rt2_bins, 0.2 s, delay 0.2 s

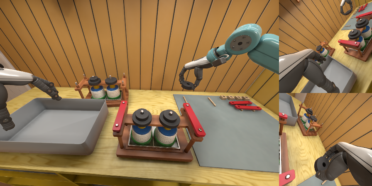R 539 -296 256, 0 0 -100, 92 38 0, 45, tips 16 15 125, 21 75 126, 4 75 125. L 403 241 303, 1 0 -100, -89 45 -1, 94, tips 15 8 124, 21 -101 126, 4 -101 126. Base. Head -8 36. Camera 185 -12 484, 80 -11 -59, -14 -99 0

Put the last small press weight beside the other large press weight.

0 128 128 128 128 128 128 173 128 128 128 128 128 128 128 128 128 128 128 128 128 128 128 5 128 128 128 128 128 128 128 128 128 130 133 133 128 128
